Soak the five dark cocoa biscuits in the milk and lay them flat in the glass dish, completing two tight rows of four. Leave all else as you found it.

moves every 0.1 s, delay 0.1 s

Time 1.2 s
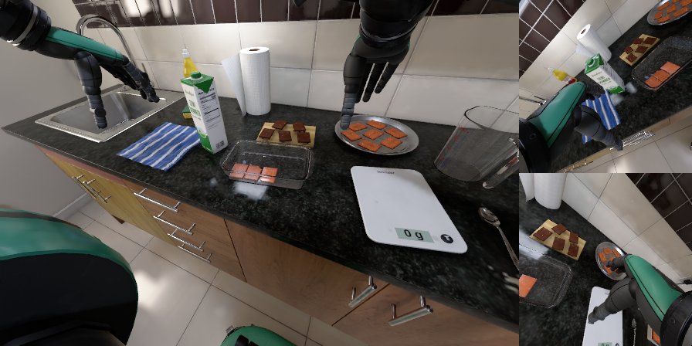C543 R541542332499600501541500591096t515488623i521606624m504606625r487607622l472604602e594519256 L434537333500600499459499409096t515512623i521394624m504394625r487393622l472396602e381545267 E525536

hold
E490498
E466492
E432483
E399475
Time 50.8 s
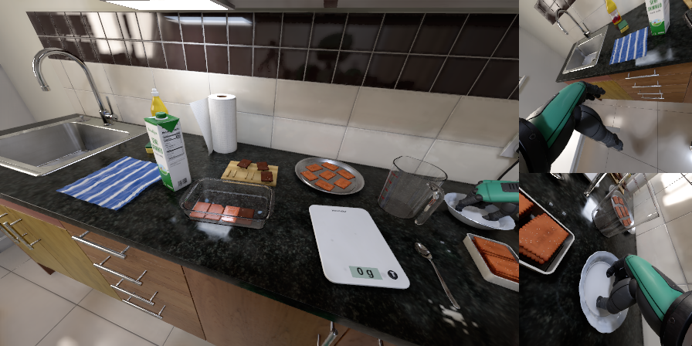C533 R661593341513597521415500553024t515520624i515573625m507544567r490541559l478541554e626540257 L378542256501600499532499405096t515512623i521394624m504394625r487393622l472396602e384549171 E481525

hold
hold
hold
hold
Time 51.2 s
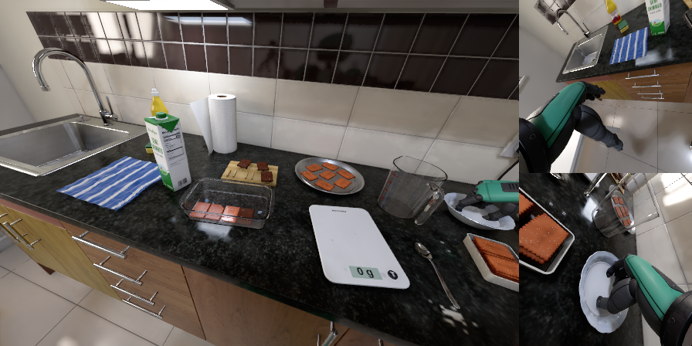C533 R661593341513597521415500553024t515520624i515573625m507544567r490541559l478541554e626540257 L378542256501600499532499405096t515512623i521394624m504394625r487393622l472396602e384549171 E481525

hold
hold
hold
hold
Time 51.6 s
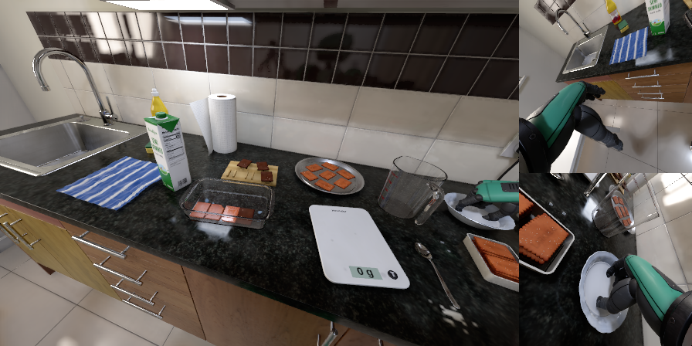C533 R661593341513597521415500553024t515520624i515573625m507544567r490541559l478541554e626540257 L378542256501600499532499405096t515512623i521394624m504394625r487393622l472396602e384549171 E481525

hold
hold
hold
hold
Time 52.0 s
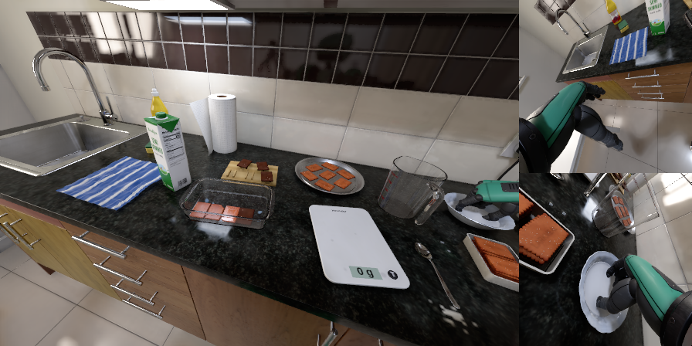C533 R661593341513597521415500553024t515520624i515573625m507544567r490541559l478541554e626540257 L378542256501600499532499405096t515512623i521394624m504394625r487393622l472396602e384549171 E481525

hold
hold
hold
hold
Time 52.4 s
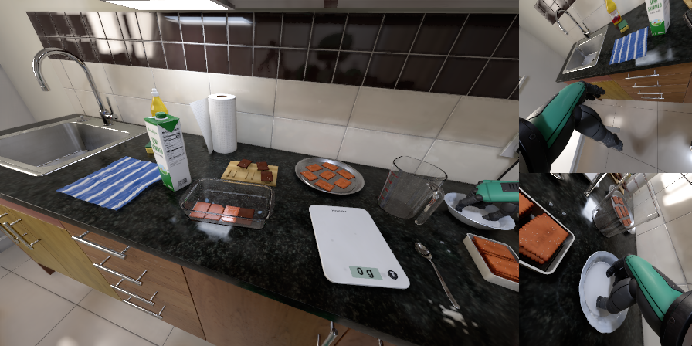C533 R661593341513597521415500553024t515520624i515573625m507544567r490541559l478541554e626540257 L378542256501600499532499405096t515512623i521394624m504394625r487393622l472396602e384549171 E481525

hold
hold
hold
hold
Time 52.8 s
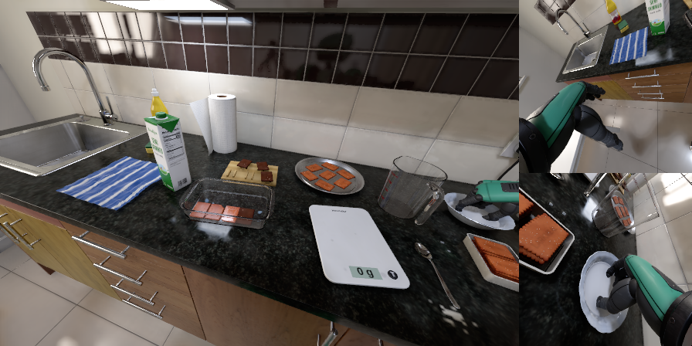C533 R661593341513597521415500553024t515520624i515573625m507544567r490541559l478541554e626540257 L378542256501600499532499405096t515512623i521394624m504394625r487393622l472396602e384549171 E481525

R500498500
R500496500
R500493500
R500492500
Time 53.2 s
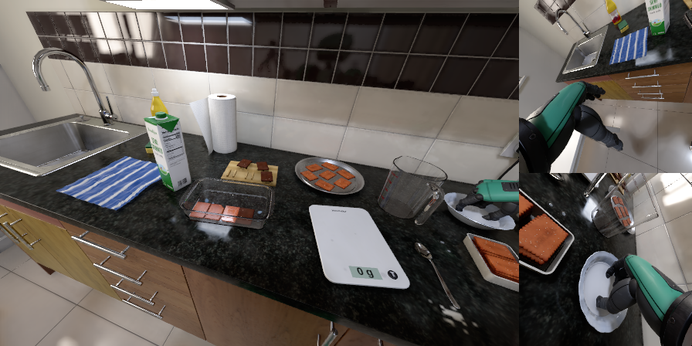C533 R661593341513597521415500553024t515520624i515573625m507544567r490541559l478541554e626540257 L378542256501600499532499405096t515512623i521394624m504394625r487393622l472396602e384549171 E481525

R500493500
R500493500
R500493500
R500493500
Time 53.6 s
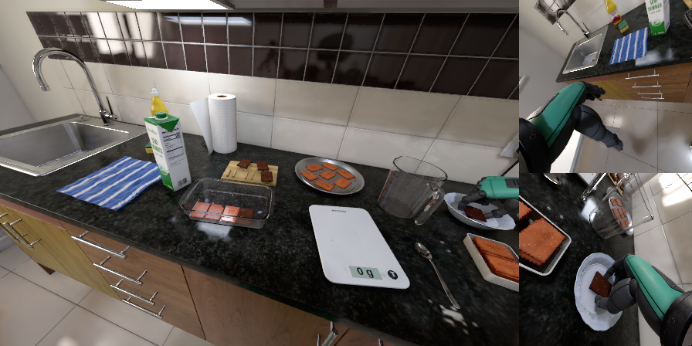C533 R661589341513597522415500553024t515520624i515573625m507544567r490541559l478541554e626540256 L378542256501600499532499405096t515512623i521394624m504394625r487393622l472396602e384549171 E481525

R500493500
R499492500
R500493500
R500493500
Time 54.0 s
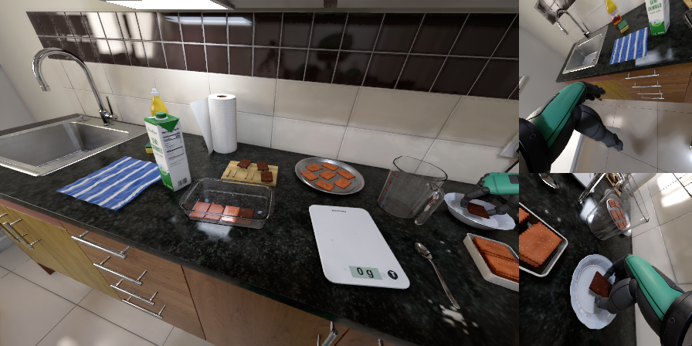C533 R661587341513597521415500553024t515520624i515573625m507544567r490541559l478541554e626540256 L378542256501600499532499405096t515512623i521394624m504394625r487393622l472396602e384549171 E481525

R500493500
R500492500
R499491499
R497489496
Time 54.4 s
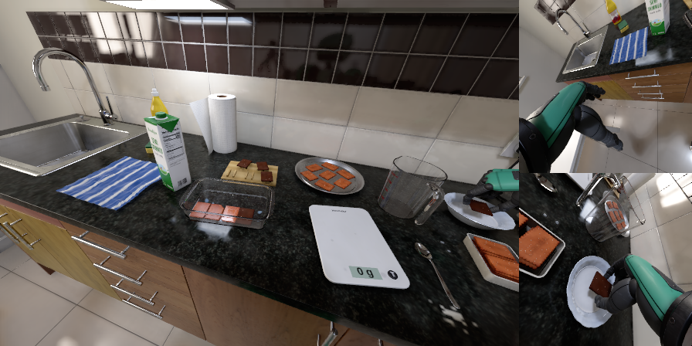C533 R661584341513597521415500553024t515520624i515573625m507544567r490541559l478541554e626539257 L378542256501600499532499405096t515512623i521394624m504394625r487393622l472396602e384549171 E481525

R490485487500498500500
R482481477500496500500
R471481467501493500500e506503454
R463483462501492500500e503506449
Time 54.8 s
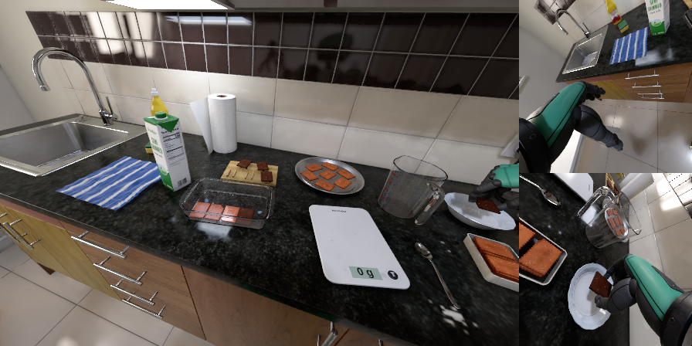C533 R656577334513597522413500550024t515520624i515573625m507544567r490541559l478541554e628539243 L378542256501600499532499405096t515512623i521394624m504394625r487393622l472396602e384549171 E481525

R457487463501492500500
R454489466501491501500
R450492469501491501500
R448493473500491501500
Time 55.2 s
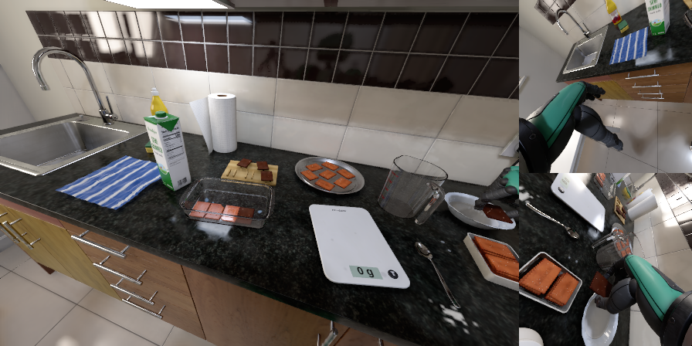C533 R638572320511596525408500539024t515520624i515573625m507544567r490541559l478541554e627541224 L378541256501600500532499405096t515512623i521394624m504394625r487393622l472396602e384549171 E481525

R446495478500492501500
R444496483501492501500
R442498488501493501500
R442499493501493501500
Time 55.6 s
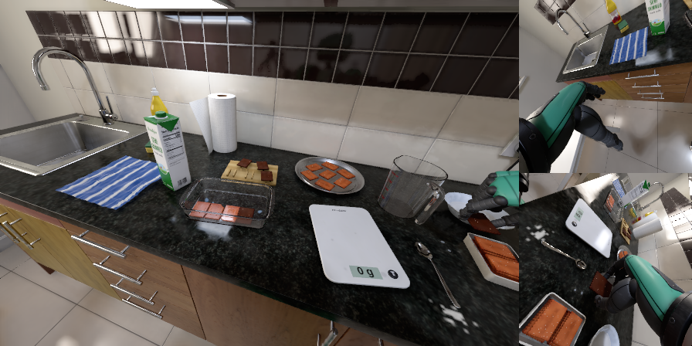C533 R619570312509596527405500530024t515520624i515573625m507544567r490541559l478541554e625542216 L378541256501600499532499405096t515512623i521394624m504394625r487393622l472396602e384549171 E481525

R442500498501494502500
R441500503501494502500
R441501506501495501500
R442502509501495501500e506499523
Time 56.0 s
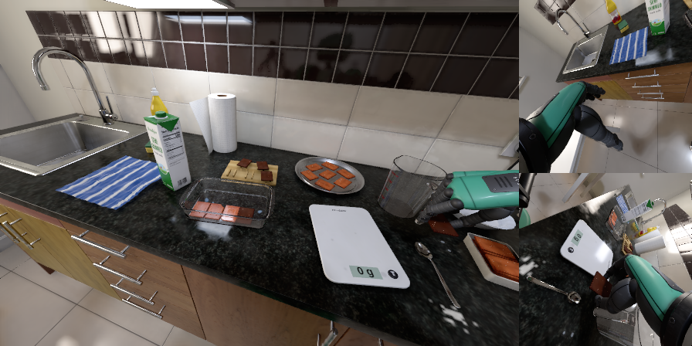C533 R591570311506595530402499521024t515520624i515573625m507544567r490541559l478541554e625541216 L378541256501600499532499405096t515512623i521394624m504394625r487393622l472396602e384549171 E481525

R443502512501496501500
R444502515501496501500
R445503517501497501500
R445504519501497501500
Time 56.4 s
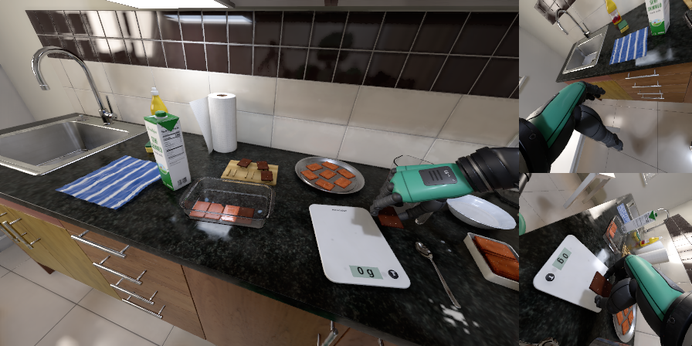C533 R568571317504595531401499515024t515520624i515573625m507544567r490541559l478541554e628539231 L378541256501600500532499405096t515512623i521394624m504394625r487393622l472396602e384549171 E481525

R446503520501498501500
R446503521501498501500
R447504522501498501500
R447504523501498501500
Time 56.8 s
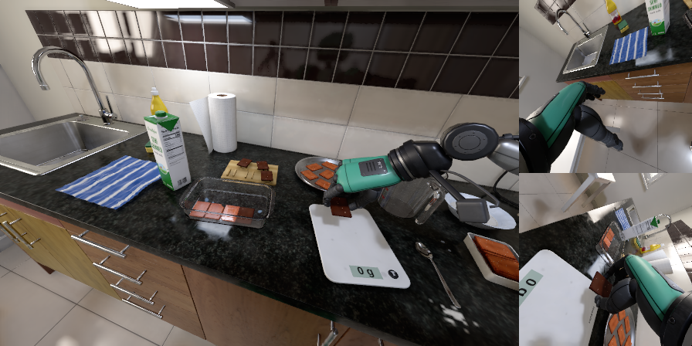C533 R548572324503595532401499513024t515520624i515573625m507544567r490541559l478541554e627537248 L378541256501600500532499405096t515512623i521394624m504394625r487393622l472396602e384549171 E481525

R447504524502499501500
R447505524502499501500
R447505524e469503554
R447505524501499501500
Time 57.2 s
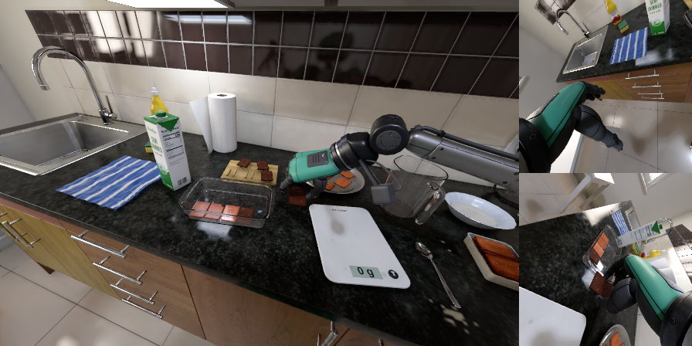C533 R526574334502594533401498511024t515520624i515573625m507544567r490541559l478541554e619539273 L378541256501600499532499405096t515512623i521394624m504394625r487393622l472396602e384549171 E481525

R447504524
R447507523
R447506523
R447506523502500500500
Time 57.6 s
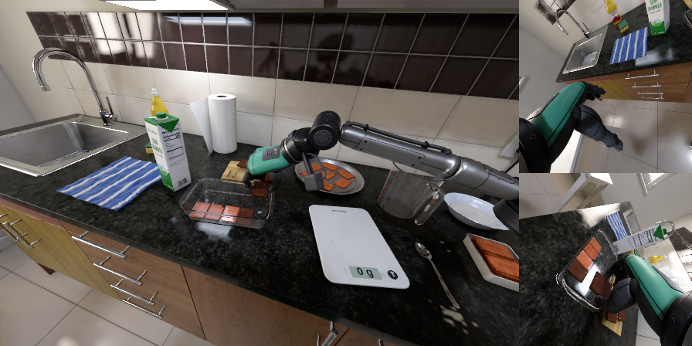C533 R501577345501594533400498510024t515520624i515573625m507544567r490541559l478541554e598542297 L378542256501600499532499405096t515512623i521394624m504394625r487393622l472396602e384549171 E481525

R449506521e454500528
R453506518
R464504514501500501500
R477503509
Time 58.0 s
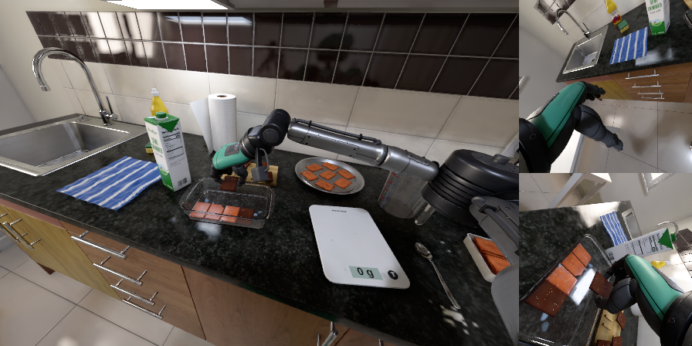C533 R481580352501594535400498509024t515520624i515573625m507544567r490541559l478541554e581542306 L378542256501600499532499405096t515512623i521394624m504394625r487393622l472396602e385549171 E481525

R490501505
hold
hold
hold
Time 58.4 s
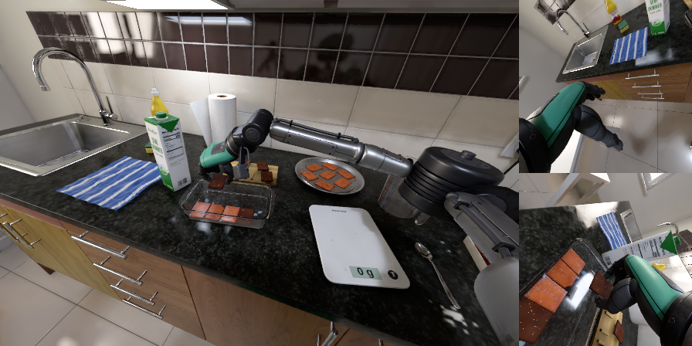C533 R477580354501594535400497509024t515520624i515573625m507544567r490541559l478541554e578542307 L378542256501600499532499405096t515512623i521394624m504394625r487393622l472396602e384549171 E481525

hold
hold
hold
R501505501502500500500
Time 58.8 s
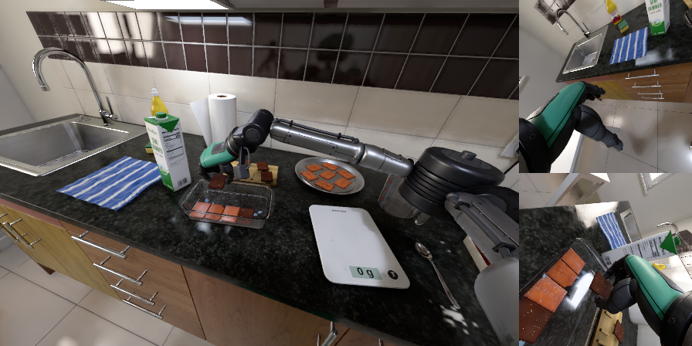C533 R477580354501594535400497509024t515520624i515573625m507544567r490541559l478541554e578542307 L378542256501600499532499405096t515512623i521394624m504394625r487393622l472396602e384549171 E481525

R501511501504500500500
R502519500506501501500
R501524499507502501500
R501523499505501501500
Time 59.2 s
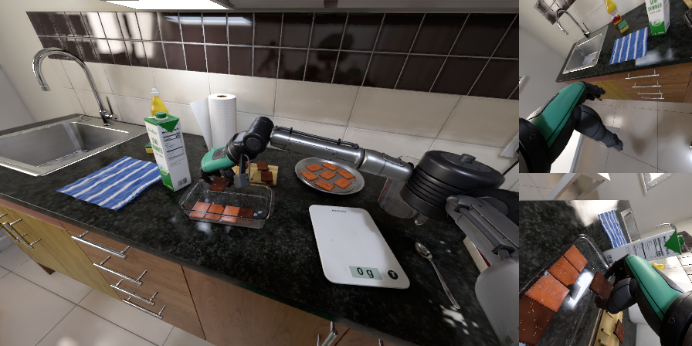C533 R477586355501591541401496510024t515520624i515573625m507544567r490541559l478541554e580546306 L378542256501600499532499405096t515512623i521394624m504394625r487393622l472396602e384549171 E481525

R500517499503500500500
R500512500
R500509499t500504500i500496500
R500505500t500501500i500498500
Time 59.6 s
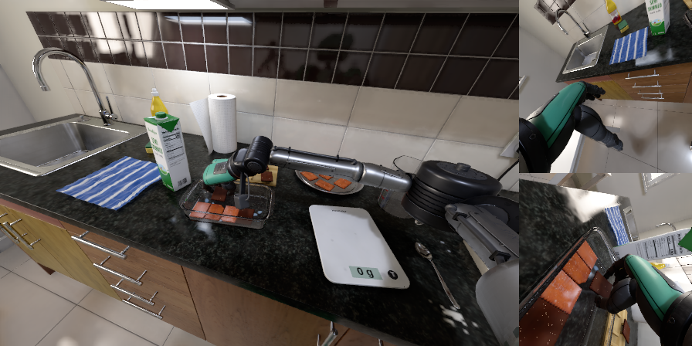C533 R477592355501589545401496511024t515520624i515573625m507544567r490541559l478541554e581548306 L378542256501600499532499405096t515512623i521394624m504394625r487393622l472396602e384549171 E481525

Rt500499500i500501500
Rt500499500
Rt500498500i500502500
Rt500498500i500502500
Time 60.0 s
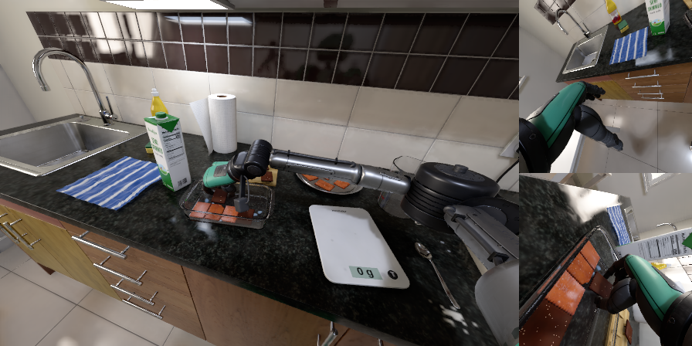C533 R477594355501589545401496511026t515519624i515575625m507544567r490541559l478541554e581548306 L378542256501600499532499405096t515512623i521394624m504394625r487393622l472396602e384549171 E481525

Rt500497500
hold
hold
hold
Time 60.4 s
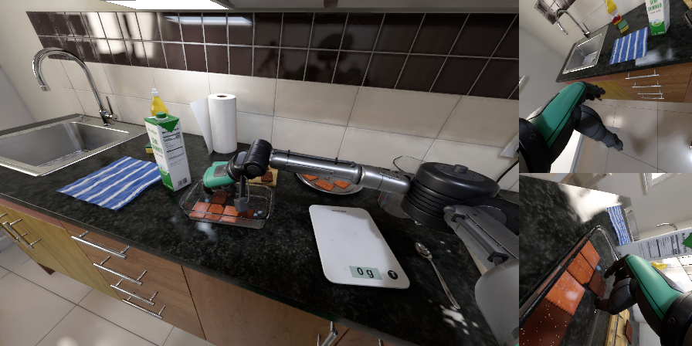C533 R477594355501589545401496511029t515516624i515576625m507544567r490541559l478541554e581548306 L378542256501600499532499405096t515512623i521394624m504394625r487393622l472396602e384549171 E481525

hold
hold
Rt501500500
hold
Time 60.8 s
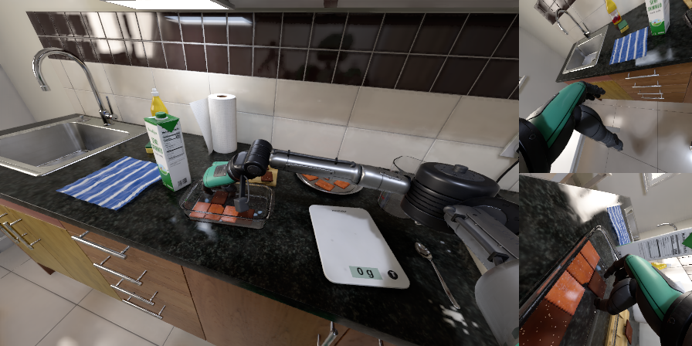C533 R477594355501589545401496511029t515516624i515576625m507544567r490541559l478541554e581548306 L378542256501600499532499405096t515512623i521394624m504394625r487393622l472396602e384549171 E481525

hold
R500493500e500494501
R500485500e500490501
R500474500500500499500i500501500m500500503r500500502l500500502
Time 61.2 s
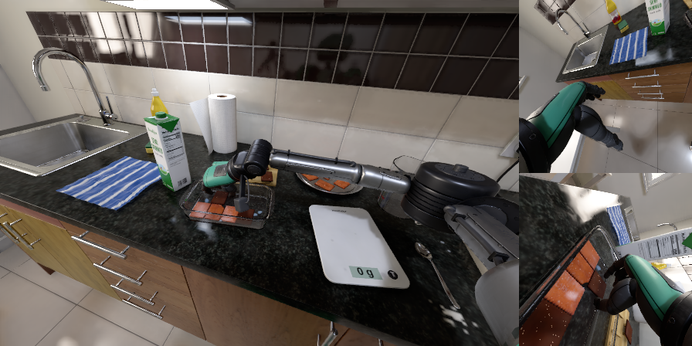C533 R477592355501589545401496511029t516516624i515576625m507544567r490541559l478541554e581546306 L378541256501600499532499405096t515512623i521394624m504394625r487393622l472396602e384549171 E481525

R502466501500500498500t499498500i500503500m500500505
R514470510499500498500m500500506l500500503
R528480521498499499500r500500502
R539493530497498499500
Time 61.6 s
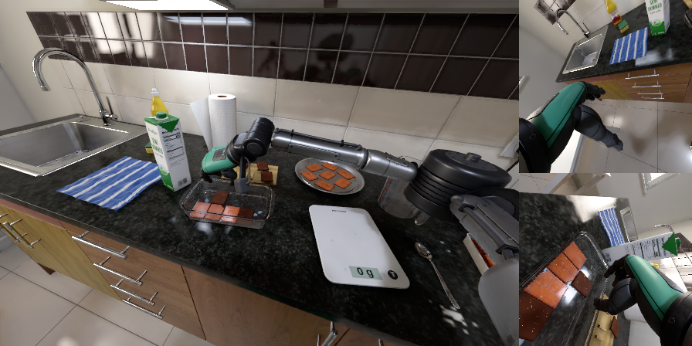C533 R479581356503590544401498510032t515515624i515579625m507543571r490541561l478541556e581543306 L378542256501600500532499405096t515512623i521394624m504394625r487393622l472396602e385549171 E481525

R544501533496497500500m500500501r500500502l500500501
R545507534494496499500r500500502l500500501
R544509534493495499500r500500502
R540510532493494499500l500499501e500503500
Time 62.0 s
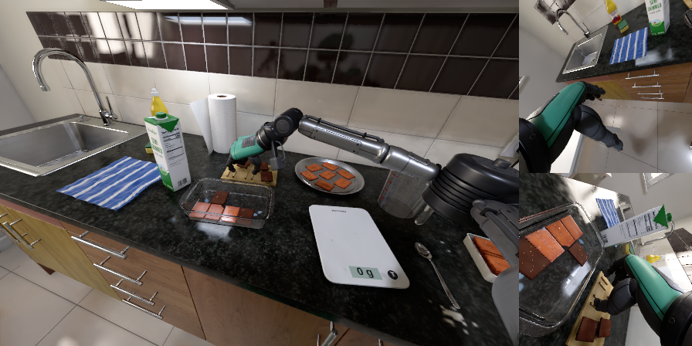C533 R499581370501593537400499505033t515514624i515579625m507543574r490541564l478541558e588544303 L378542256501600500532499405096t515512623i521394624m504394625r487393622l472396602e384549171 E481525

R537510529494494499500r500499501e496501502
R527507522496496499500r500499501
R517505513498498499500l501500501
R508502505r500500501l501499501
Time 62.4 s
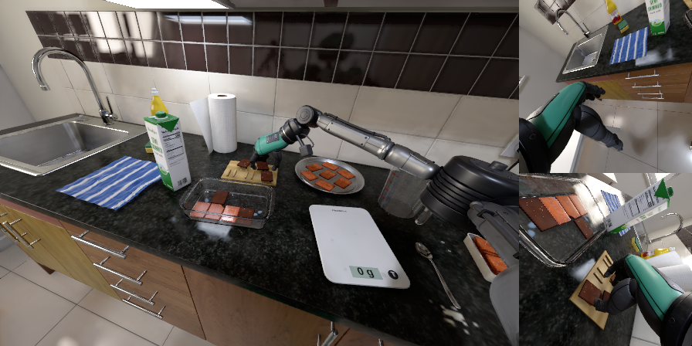C533 R511584380499596529400500498033t515514624i515579625m507543574r490541565l478540558e587545303 L378541256501600500532499405096t515512623i521394624m504394625r487393622l472396602e384549171 E481525

R503500501
hold
hold
hold
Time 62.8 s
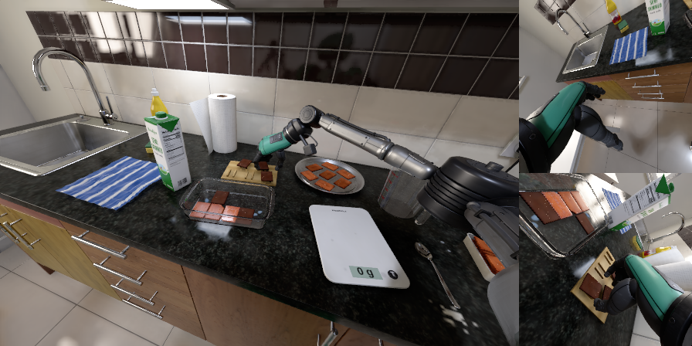C533 R513585381499596529400500497033t515514624i515579625m507543574r490540566l479539559e586545304 L378541256501600500532499405096t515512623i521394624m504394625r487393622l472396602e384549171 E481525

hold
hold
R500504500500499500500
R500510500
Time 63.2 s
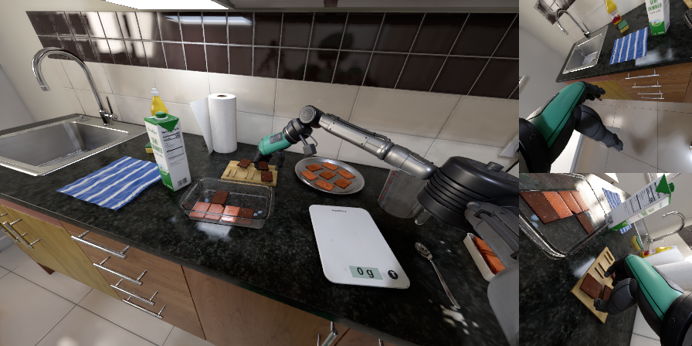C533 R513585381500596529400500498033t515514624i515579625m507543574r490540566l479539559e586545304 L378541256501600499532499405096t515512623i521394624m504394625r487393622l472396602e384549171 E481525

R500514499
R501514499
R501513500
R500509500
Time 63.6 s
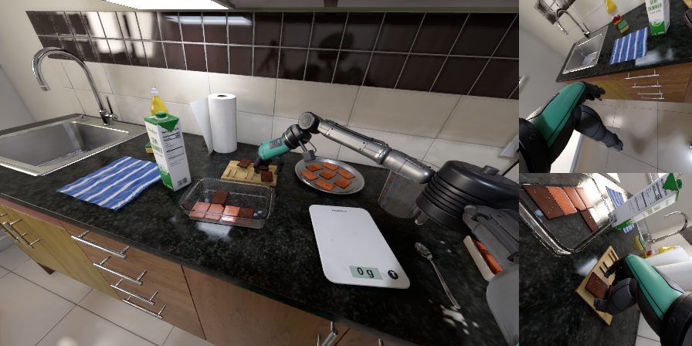C533 R513591381499596529400500497033t515514624i515579625m507543574r490540566l479539559e586547303 L378541256501600499532499405096t515512623i521394624m504394625r487393622l472396602e384549171 E481525

R500505499
R500502499
hold
Rt500503500i500497500
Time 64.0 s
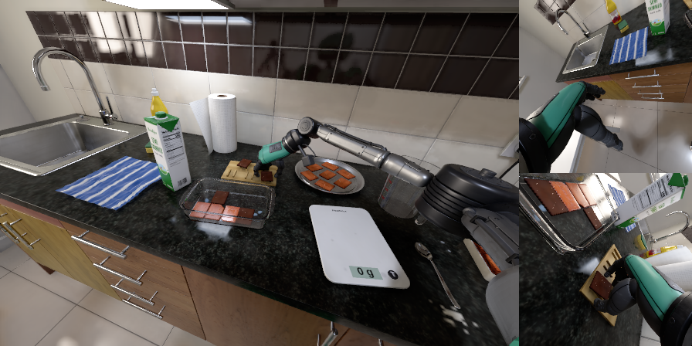C533 R514593381499596529400500497033t515514624i515579625m507543574r490540566l479539559e586548303 L378541256501600499532499405096t515512623i521394624m504394625r487393622l472396602e384549171 E481525

R500499500t500505500i500495500
Ri500495500
Rt500504500i500495500
Rt500499500i500499500
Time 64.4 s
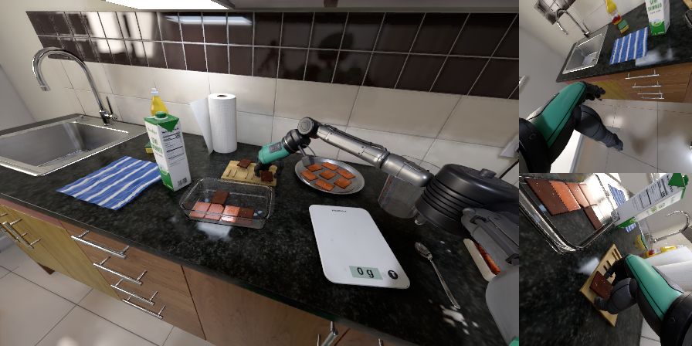C533 R513593381499596529400500497026t515518624i515575625m507543574r490540566l479539559e586548303 L378541256501600499532499405096t515512623i521394624m504394625r487393622l472396602e384549171 E481525

Rt500504499i500495499m500500499r500500499l500500499
Rt501505499i501494499m500500497r500500497l501500497
Rt501506499
Rt500505500m500500497r500500497
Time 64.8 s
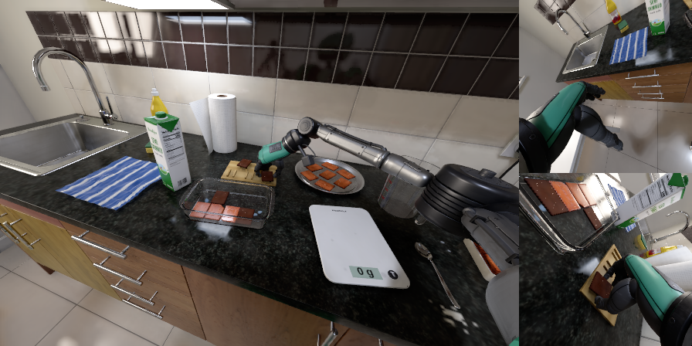C533 R513593381499596529400500497024t515519624i515573625m507544572r490540564l479539558e586548303 L378541256501600499532499405096t515512623i521394624m504394625r487393622l472396602e384549171 E481525

Rm500500497r500500497l500500498
R500499500i500495499m500500497
R500497500m500500497r500501497l500501498
R500493500
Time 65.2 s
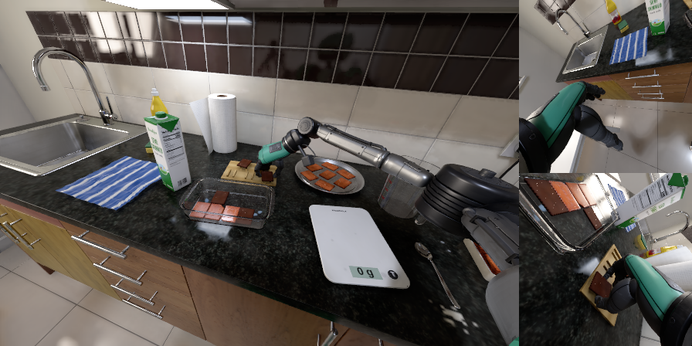C533 R513593381499596529400500497024t515519624i515573625m507544568r490540561l479539555e586548303 L378541256501600499532499405096t515512623i521394624m504394625r487393622l472396602e384549171 E481525

R500489500
R500486500
R500487500
R500489500
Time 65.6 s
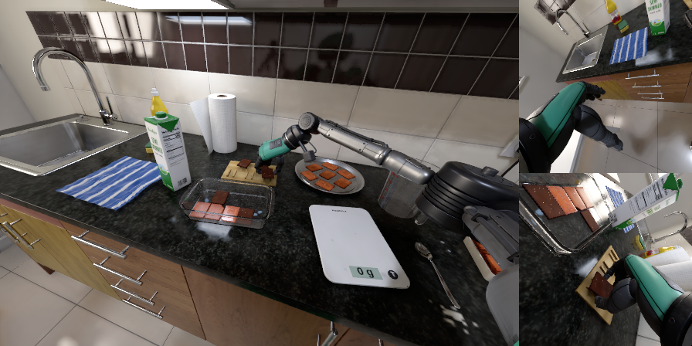C533 R513588381499596529400500497024t515519624i515572625m507544567r490541560l479540554e586546304 L378541256501600499532499405096t515512623i521394624m504394625r487393622l472396602e384549171 E481525

hold
hold
R500500500499500500500
hold
